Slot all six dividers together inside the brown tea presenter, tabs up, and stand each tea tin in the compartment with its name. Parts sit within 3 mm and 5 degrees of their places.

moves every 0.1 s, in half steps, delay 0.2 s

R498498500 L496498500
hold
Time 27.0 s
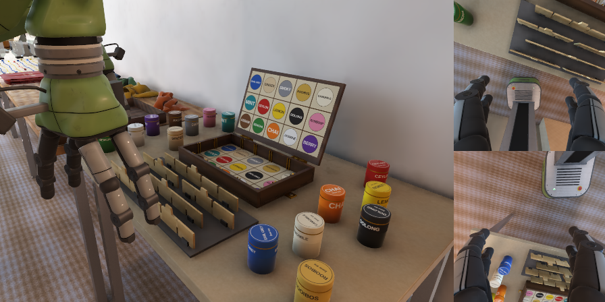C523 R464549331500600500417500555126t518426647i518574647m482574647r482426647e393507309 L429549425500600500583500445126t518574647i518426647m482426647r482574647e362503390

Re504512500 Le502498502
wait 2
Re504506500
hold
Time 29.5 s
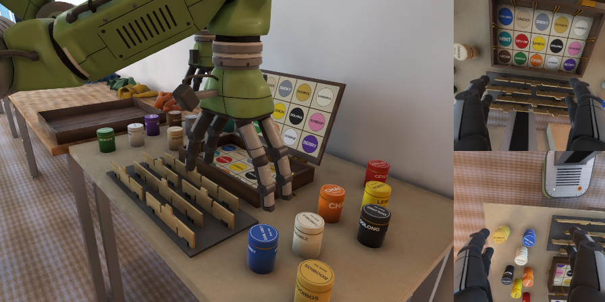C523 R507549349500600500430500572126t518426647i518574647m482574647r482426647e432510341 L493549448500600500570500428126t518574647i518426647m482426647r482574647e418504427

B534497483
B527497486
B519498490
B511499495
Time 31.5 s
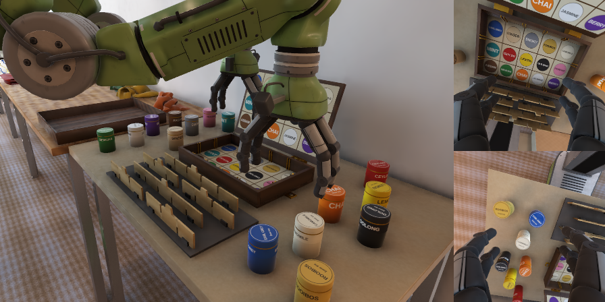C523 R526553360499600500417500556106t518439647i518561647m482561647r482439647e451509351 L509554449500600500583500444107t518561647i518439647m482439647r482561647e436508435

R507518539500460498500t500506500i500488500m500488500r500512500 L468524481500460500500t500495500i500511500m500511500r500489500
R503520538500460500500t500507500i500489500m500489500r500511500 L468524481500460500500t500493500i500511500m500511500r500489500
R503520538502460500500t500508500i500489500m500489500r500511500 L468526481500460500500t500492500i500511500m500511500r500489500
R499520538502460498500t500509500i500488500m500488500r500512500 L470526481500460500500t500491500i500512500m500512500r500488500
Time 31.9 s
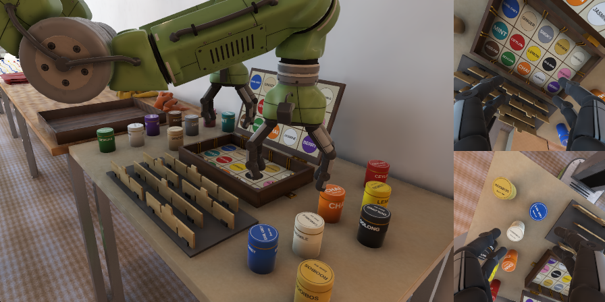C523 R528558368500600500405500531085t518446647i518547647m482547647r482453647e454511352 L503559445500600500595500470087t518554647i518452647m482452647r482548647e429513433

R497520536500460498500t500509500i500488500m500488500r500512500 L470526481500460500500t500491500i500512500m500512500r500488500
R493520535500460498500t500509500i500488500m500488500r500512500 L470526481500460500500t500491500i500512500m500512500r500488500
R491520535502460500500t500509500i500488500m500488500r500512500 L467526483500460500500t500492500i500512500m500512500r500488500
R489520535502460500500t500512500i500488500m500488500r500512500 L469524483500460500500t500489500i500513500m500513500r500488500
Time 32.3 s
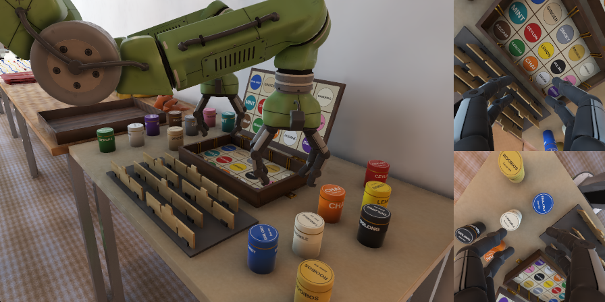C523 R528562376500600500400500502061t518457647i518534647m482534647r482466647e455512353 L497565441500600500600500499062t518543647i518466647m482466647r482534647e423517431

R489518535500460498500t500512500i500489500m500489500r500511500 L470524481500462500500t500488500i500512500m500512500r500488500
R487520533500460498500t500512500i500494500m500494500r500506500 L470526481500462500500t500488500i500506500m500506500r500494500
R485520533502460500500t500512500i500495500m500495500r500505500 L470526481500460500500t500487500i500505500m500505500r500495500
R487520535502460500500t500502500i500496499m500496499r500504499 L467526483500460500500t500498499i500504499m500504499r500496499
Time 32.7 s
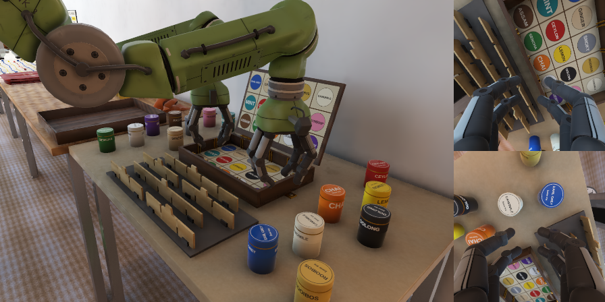C523 R527567383500600500403500474033t518471647i518520647m482520647r482480647e456512354 L492570437500600500596500526035t518530647i518480647m482480647r482521647e417520429

R489520535500460498500t500506498i500488496m500488496r500512496 L468524481500460500500t500494498i500512496m500512496r500487496
R487520533500460498500t500504500i500499500m500499500r500501500 L470524481500462500500t500495500i500501500m500501500r500499500
R487518529500464500500t500506498i500495498m500495498r500505498 L473522484500464500500t500494499i500505498m500505498r500495498
R492510519502478500500t500510497i500489496m500489496r500511496 L483514490498478500500t500490497i500511496m500511496r500489496
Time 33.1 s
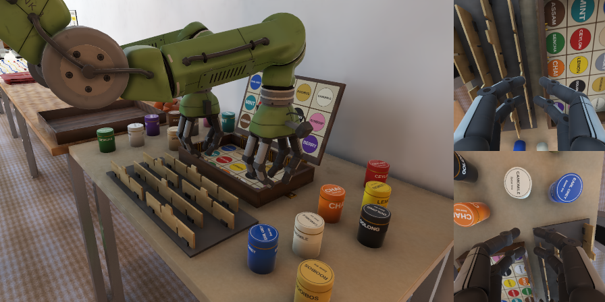C523 R524571390500600500415500447017t518479646i518512645m482512645r482488645e456513355 L486576433500600501585500553019t518522646i518487645m482487645r482512645e410523428

R495502508t500499501i500503501m500503501r500497501 Lt500501500i500497501m500497501r500503501
Rt500498502i500507503m500507503r500493503 Lt500501501i500493502m500493502r500507502
Ri500510503m500510503 Lt500503502
Rm500505501r500495501
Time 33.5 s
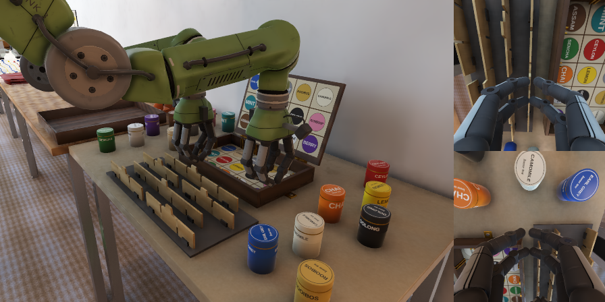C523 R523573393500600500423500436008t518485645i518509644m482509644r482490644e456514355 L483578432500600500577500563009t518515645i518491644m482490644r482510644e407524427

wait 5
R496498500 L496498500
hold
hold
hold
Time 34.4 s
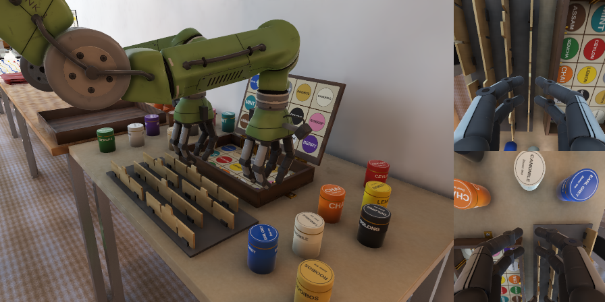C523 R523573393500600501423500437018t518482647i518517646m482517646r482483646e456514355 L483578432500600500578501563018t518517646i518483646m482483646r482517646e407524427

L494516503
L491534507
L491548507
L496548504t500498500i500502500m500502500r500498500
L496548502t500496500i500504500m500504500r500496500
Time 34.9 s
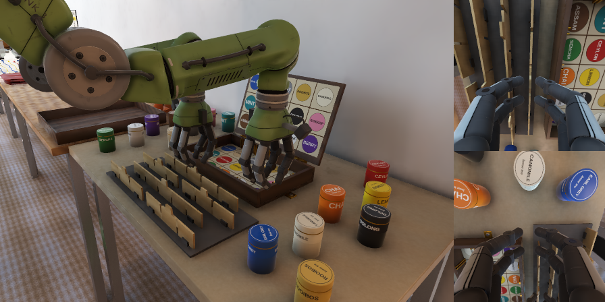C523 R523573393500600501423500437018t518482647i518517646m482517646r482483646e456514355 L482582432499600500578501563018t518517646i518483646m482483646r482517646e406524427

L498540500t500496500
L498524500t500496500i500504500m500504500r500496500
Lt500496500i500504500m500504500r500496500
Lt500496500i500504500m500504500r500496500
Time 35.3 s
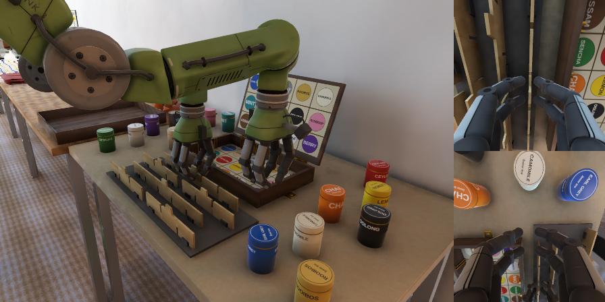C523 R523573393500600501423500437018t518482647i518517646m482517646r482483646e456514355 L482591433499600500578501563012t518513646i518486646m482486646r482514646e405524427

Lt500496500i500504500m500504500r500496500
Lt500496500i500504500m500504500r500496500
Lt500501500i500504500m500504500r500496500
R498498500 L498496500t500499500i500501500m500501500r500499500
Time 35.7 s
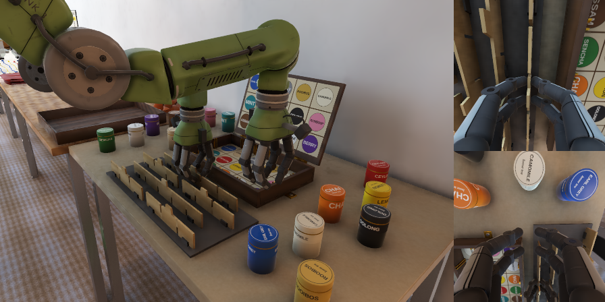C523 R523573393500600501423500437018t518482647i518517646m482517646r482483646e456514355 L482592433499600500578501563003t518509646i518490646m482490646r482510646e405524427

L498476500t500493497i500509496m500509496r500491496
L498452500t500485493i500518490m500518490r500482490
L500428502t500483491i500523487m500524487r500476487
L507420507i500523487
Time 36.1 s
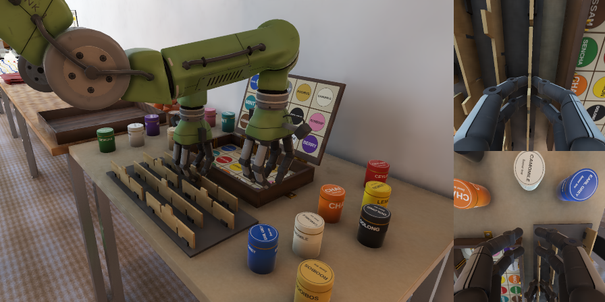C523 R523573393500600501423500437018t518482647i518517646m482517646r482483646e456514355 L482591433500600500578501563001t518508647i518492647m482492647r482509647e405524427

L535440529502498502500m500522488r500478488
L566468552502498504500
L586488568
L588496572500500504500
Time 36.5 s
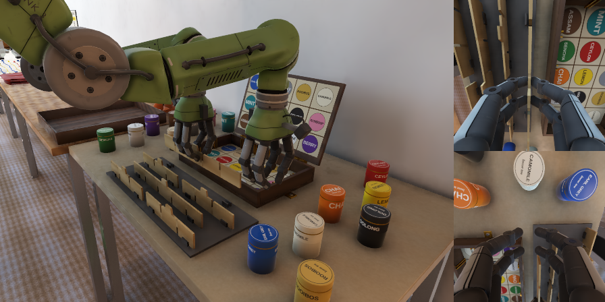C523 R523573393500600501423500437018t518482647i518517646m482517646r482483646e456514355 L484577435500600500577500563000t518507646i518493646m482493646r482507646e408523428

L573498561
L550498543502500500500
L524504522
L505510507
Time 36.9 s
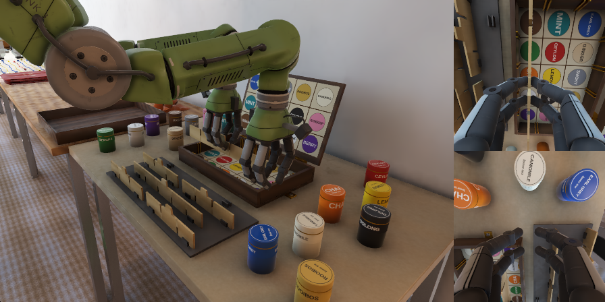C523 R523573393500600500423500437018t518482647i518517646m482517646r482483646e456514355 L502576449496600500577503564000t518507646i518493646m482493646r482507646e428514434

L496512500
L498508500500500500500
L498504500500500500500
hold
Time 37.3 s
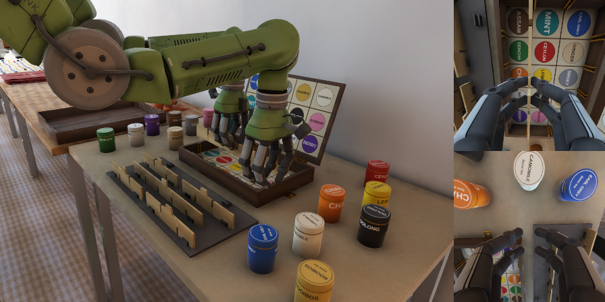C523 R523573393500600501423500437018t518482647i518517646m482517646r482483646e456514355 L505578451496600501577502564000t518507646i518493646m482493646r482507646e431512436

L498500500
hold
hold
hold
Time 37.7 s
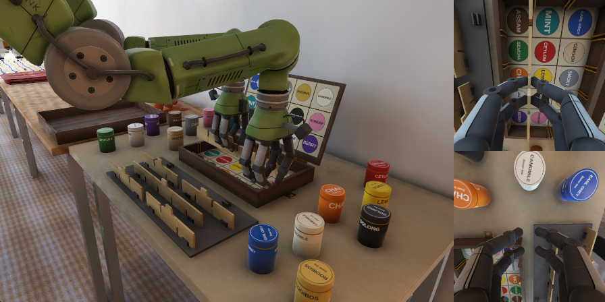C523 R523573393500600500423500437018t518482647i518517646m482517646r482483646e456514355 L505579451496600501577502564000t518507646i518493646m482493646r482507646e432512436

R475502506 L496504502500502500500
R451506514 L496512502500504500500
R422510523
R405512531
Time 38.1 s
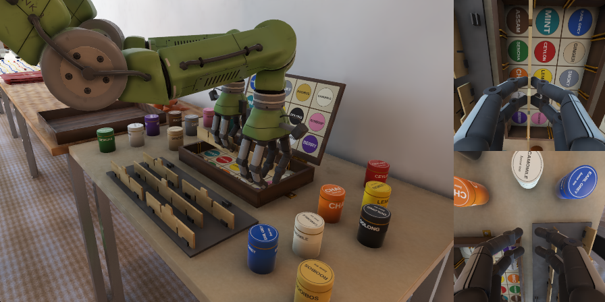C523 R520574394500600500423500437018t518482647i518517646m482517646r482483646e455514355 L505580452496600501578502563000t518507646i518493646m482493646r482507646e432512436

R393516532498500500500
R395516533
R413512526
R436508520
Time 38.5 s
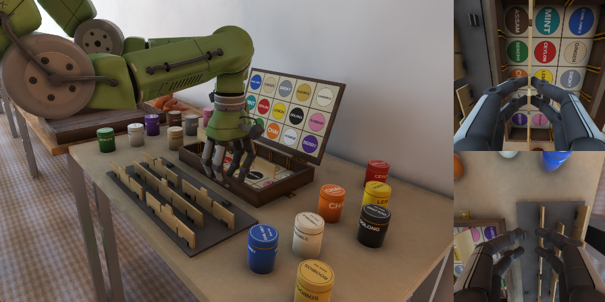C523 R501577400501600499423500437018t518482647i518517646m482517646r482483646e445515349 L505580452496600501578502562000t518507646i518493646m482493646r482507646e432512436

R465504511 L500500500
hold
hold
R498500500
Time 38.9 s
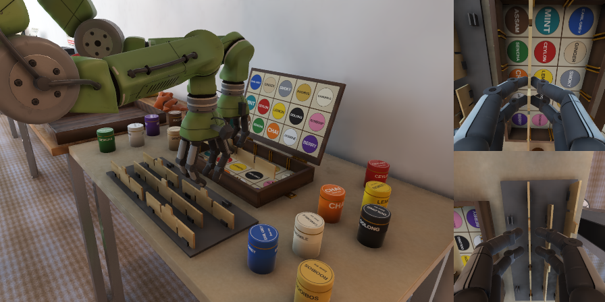C523 R490578403501600499423500437018t518482647i518517646m482517646r482483646e442515344 L505581452496600501578502562000t518507646i518493646m482493646r482507646e432512436

hold
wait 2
R498516502 L498502500
R496534502 L498504500
R496546502500502500500 L498508500
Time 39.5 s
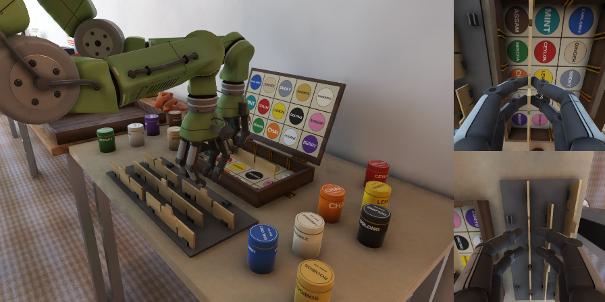C523 R490578403500600499423500437018t518482647i518517646m482517646r482483646e442515344 L505581452496600501578502562000t518507646i518493646m482493646r482507646e432512436

R498548500t500503500i500498500m500497500r500503500 L498510500
R498546500t500505500i500496500m500495500r500505500 L498510498
R498540500t500505500i500496500 L500508496
R498524500t500505500i500496500m500495500r500505500 L500508496
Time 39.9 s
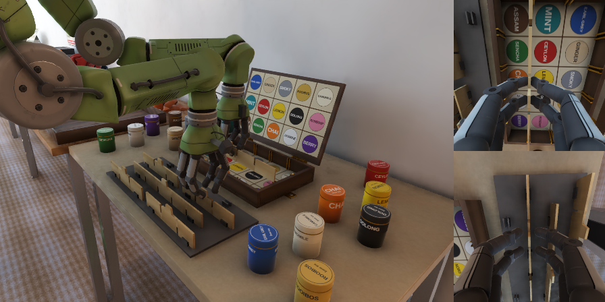C523 R490587404500600499422499437018t518483647i518516646m482517646r482483646e442517344 L505582452496600501578502562000t518507646i518493646m482493646r482507646e432511436

Rt500505500i500496500m500495500r500505500 L498510500
Rt500505500i500496500m500495500r500505500 L498508500498500498500
Rt500505500i500496500m500495500r500505500 L498508500498500498500
Rt500503500i500495500m500499500r500505500 L496504500498500498500
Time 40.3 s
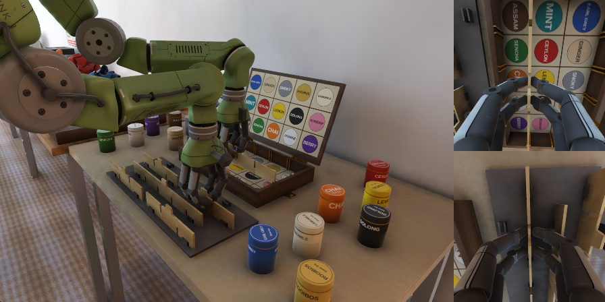C523 R490593404500600499422499437006t518490647i518512646m482511647r482489647e443518344 L505585451496600501578502562000t518507646i518493646m482493646r482507646e433511436

Rt500502499i500499500m500498499r500502499
Rt500507496i500490495m500488494r500510495
Rt500514493i500481490m500479489r500519490
Rt500517491i500476487m500474486r500524487 L498498500
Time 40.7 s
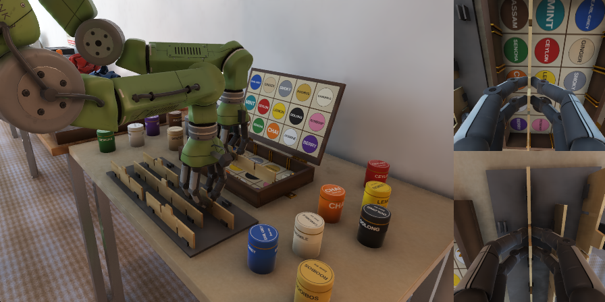C523 R490592404500600500422500437001t518492647i518510647m482510647r482492647e443518344 L505586451497600500578502562000t518507646i518493646m482493646r482507646e432511436

Rr500523487
R496496500i500478488m500476487
R496488500 L498504500
R498478500 L496512500498500500500
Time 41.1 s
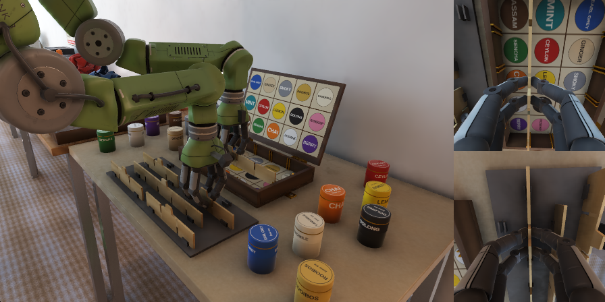C523 R490592404500600500422500437000t518494646i518508646m482508646r482493646e443518344 L505586451497600500578502562000t518507646i518493646m482493646r482507646e432511436

R498472500 L496520500
R498470500 L498522500
R498466502500498500500 L496520500500500498500
R500462502 L496516500
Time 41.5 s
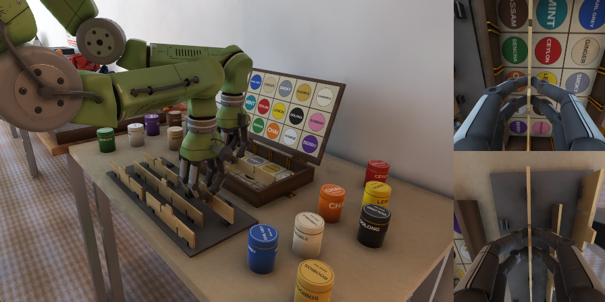C523 R490588404500600500422500437000t518494646i518508646m482508646r482493646e442518344 L505589451497600499578503562000t518507646i518493646m482493646r482507646e432511436

R500462502500498500500 L498510500
R500462504500496500500 L498504500t500488494i500517491m500516492r500483491
R501468506500492500500 Lt500496499i500506498m500506498r500494498
R503476508500490500500 Lt500501500i500499500m500499500r500501500
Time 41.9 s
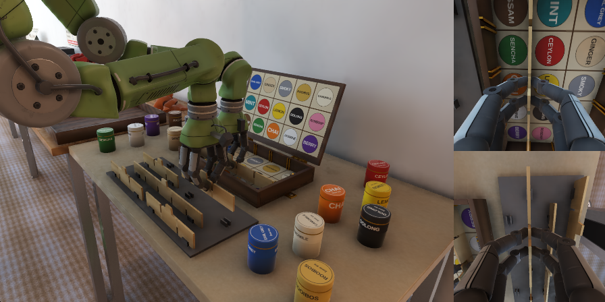C523 R490581404500600500423500436000t518494646i518508646m482508646r482493646e442516344 L505592452498600499578502562000t518507646i518493646m482493646r482507646e433511436

R507484513498486498500 L498498500t500501500i500499500m500499500r500501500
R509490517498484498500 L498496500t500502500i500499500m500499500r500502500
R508494519500482500500 L498482500t500502500i500498500m500498500r500502500
R509496517500482500500 L498466500t500506500i500494500m500494500r500505500
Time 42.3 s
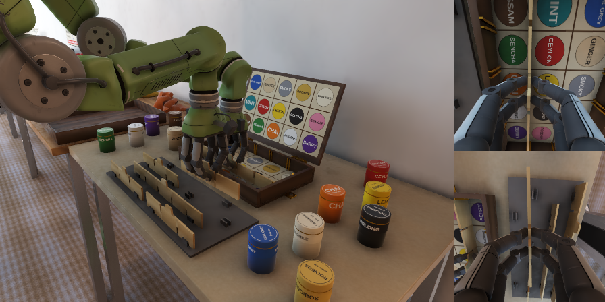C523 R492576406501600500429500430000t518494646i518508646m482508646r482493646e443515345 L505592452498600499578502562003t518509646i518490646m482491646r482509646e433511436

R507496517500482500500 L498450500t500507500i500493500m500493500r500506500
R507498517500482498500 L492444499
R507498517500482498500 L468450493r500504500
R507498517500482498500 L443464489
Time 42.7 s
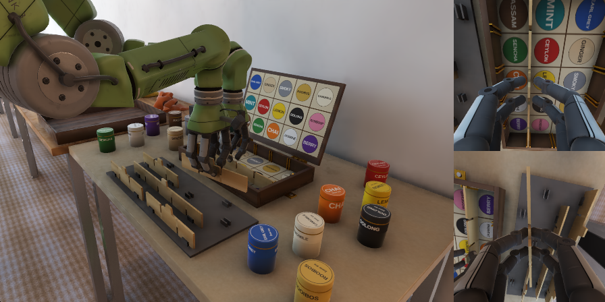C523 R494576410501600499438500422000t518494646i518508646m482508646r482493646e446515348 L505584452499600499578502562014t518515647i518485646m482485646r482514646e431512436

R507498517500482500500 L413482484500500500500
R509498517500480500500 L395492482
R509498517500480498500 L385500482502498500500
R508498519500480498500 L385500480
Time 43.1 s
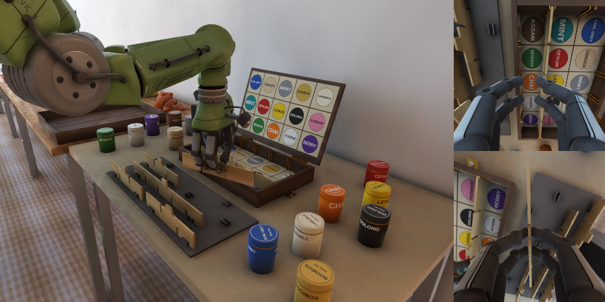C523 R496576413501600500449500414000t518494646i518508646m482508646r482493646e448515351 L493578449500600499578501562018t518517647i518483646m482484646r482517646e420518434

R512500525500474498500 L385502480
R517500534500466498500 L389502480500500500500
R521500538500460498500 L407502484
R521498538500460498500 L433502488
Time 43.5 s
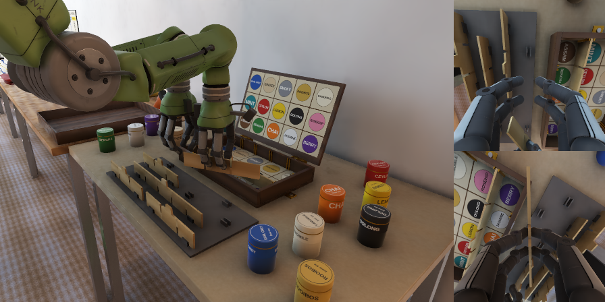C523 R498576418502600500464500407000t518494646i518508646m482508646r482493646e451515355 L470578445500600500578500563018t518517647i518483646m482483646r482517646e398526429

R521498538500460498500 L464500495500498502500
R521498538500460498500 L486500497
R521500536500458498500 L496500498
R521500536500460498500
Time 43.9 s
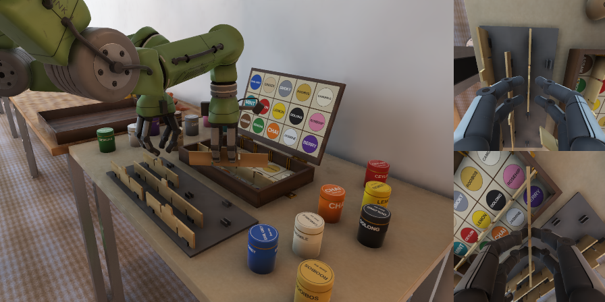C523 R503576426503600500492500400000t518494646i518508646m482508646r482493646e456514362 L458578443501600500577499564018t518517647i518483646m482483646r482517646e384527426

R519498536500460498500
R519496538498460498500
R521498538498460498500
R522498540500460498500
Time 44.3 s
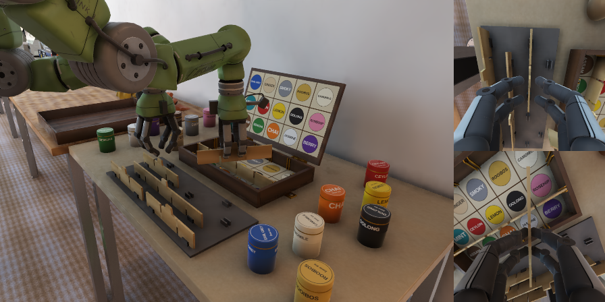C523 R507576434504600500521499402000t518494646i518508646m482508646r482493646e460512369 L458578443500600500577500564018t518517647i518483646m482483646r482517646e383527426

R524498544500460498500
R526498549500460498500
R526498549498464498500
R524498544498470498500
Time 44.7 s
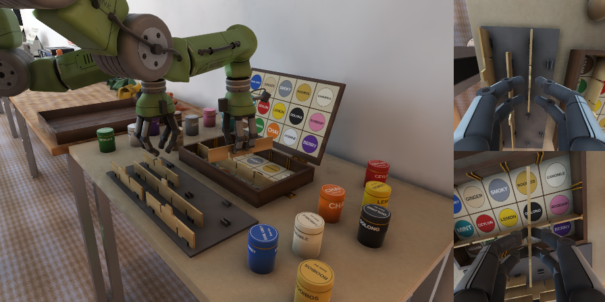C523 R512576443505600500548498412000t518494646i518508646m482508646r482493646e466509378 L458578443500600500577500564018t518517647i518483646m482483646r482517646e383527426

R516504528500482498500
R505512509
R498514498
R498508498
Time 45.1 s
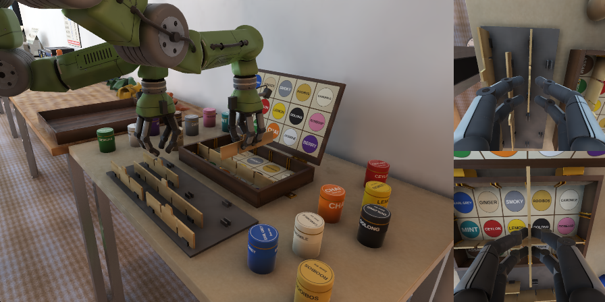C523 R517577451506600500563496422000t518494646i518508646m482508646r482493646e471505386 L458578443500600500577500564018t518517647i518483646m482483646r482517646e383527426

hold
hold
Ri500477487
hold
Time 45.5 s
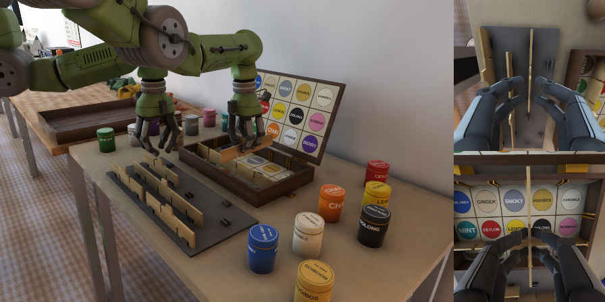C523 R516579450506600500563496422000t518494646i518508646m482508646r482493646e471506386 L458578443500600500577500564018t518517647i518483646m482483646r482517646e383527426

hold
R500508498500498500500 L500518500
R500518498 L500536500500502500500
R500520498 L500548500
R498514500 L498548500t500497500i500502500m500502500r500498500
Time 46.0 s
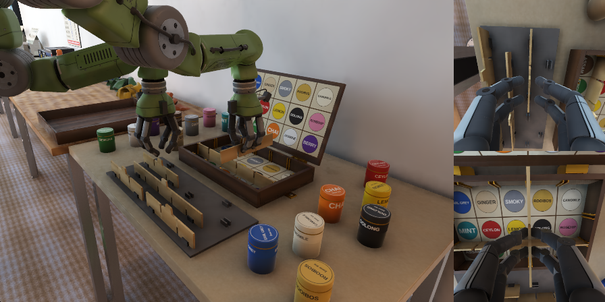C523 R516580451506600500563496423000t518494646i518508646m482508646r482493646e471506386 L458579443500600500577500564018t518517647i518483646m482483646r482517646e383527426

R496510498 L498546500t500495500i500505500m500504500r500496500
R494506495 L498540498t500495500m500504500
R494508495 L498524498t500495500i500505500m500505500r500496500
R498508498 Lt500495500i500505500m500505500r500496500
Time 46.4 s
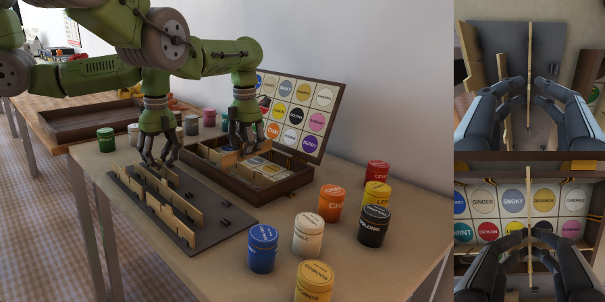C523 R517583451506600500563496423000t518494646i518508646m482508646r482493646e471507387 L458589444499600500578501563014t518514647i518485646m482485646r482516646e383527426

R498508498500500502500 Lt500495500i500505500m500505500r500496500
R500506498498500504500 Lt500495500i500505500m500505500r500496500
R500502500 Lt500500499i500501500m500505500r500496500
Lt500500499m500500499r500496500
